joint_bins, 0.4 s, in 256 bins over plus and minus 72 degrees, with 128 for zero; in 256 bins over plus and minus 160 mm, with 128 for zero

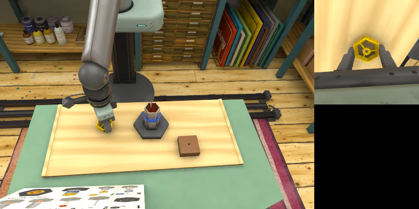R joints -11 53 -20 92 25 40 48, 606 -24 763, 0 0 -100, -93 -37 0, 50. Torso joints 491. Camera 1034 85 1401, -61 9 -78, 8 100 5

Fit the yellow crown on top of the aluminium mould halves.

123 117 128 129 120 137 122 93 128
